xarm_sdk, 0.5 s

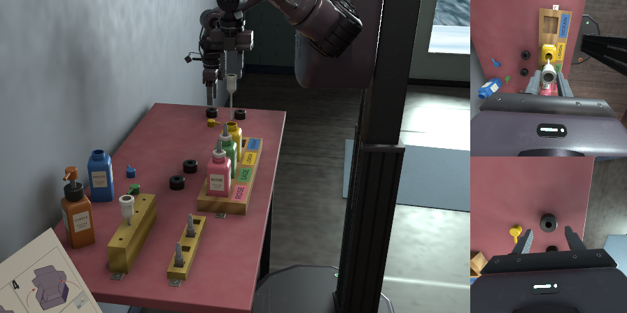R 409 -440 70, 0 0 -100, -10 -99 0, 66. L 313 -32 299, 0 0 -100, -100 10 0, 32. Base. Camera 227 1405 762, 5 -89 -45, -100 -6 1
right.set_servo_cartesian([409.0, -440.2, 70.5, -179.9, -0.2, -5.9])
right.set_gripper_position(510)
left.set_servo_cartesian([313.3, -31.9, 298.9, 180.0, 0.0, -95.6])
left.set_gripper_position(249)
base.move(0.0, 0.0, 0.0)

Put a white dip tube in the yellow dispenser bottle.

right.set_servo_cartesian([409.1, -440.1, 70.5, -179.9, -0.2, -5.9])
left.set_servo_cartesian([313.6, -32.7, 240.7, 180.4, -0.1, -95.6])
left.set_gripper_position(185)
base.move(0.0, 0.1, 0.0)
